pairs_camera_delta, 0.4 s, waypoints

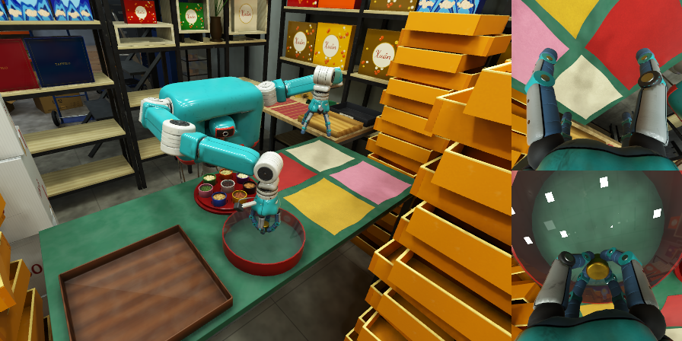R 27 175 837, -4 86 51, 33 -47 82, 16, tips 0 -14 123, 16 0 123, 0 15 123, -13 0 123. L 253 -180 1153, -4 85 53, -81 28 -51, 126, tips 0 73 123, 73 0 123, 0 -73 123, -73 0 123. Base. Camera 648, 4 -85 -52

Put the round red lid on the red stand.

R: position x=+0 y=-15 z=-8 rotation rx=+0.0 ry=+0.0 rz=-0.1 grip=-15 thumb thumb_x=+0 thumb_y=+22 thumb_z=-13 index index_x=-31 index_y=+0 index_z=-20 middle middle_x=+1 middle_y=-28 middle_z=-20 ring ring_x=+27 ring_y=+0 ring_z=-20 | L: position x=+0 y=+0 z=+0 | base forward=+0 left=+0 turn_left=+0.0
